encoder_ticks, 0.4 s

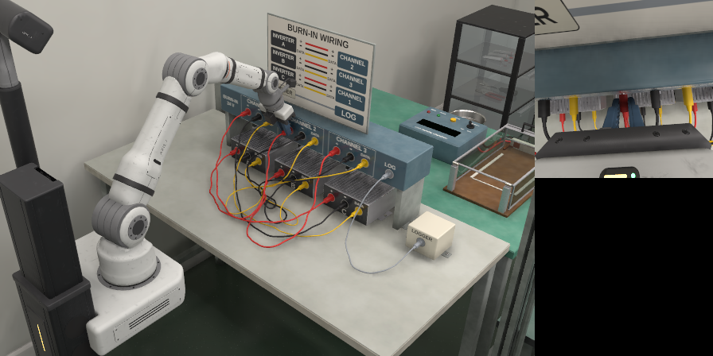R joints -8 38 81 -6 37 14, 765 85 198, 42 -1 -91, -3 -100 0, 14. Torso joints 478. Camera -623 -1156 1173, 61 59 -53, 69 -73 -1
1956,2476,2966,1975,2471,2205,14,478

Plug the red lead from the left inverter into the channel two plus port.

1957,2485,2954,1975,2466,2204,0,478
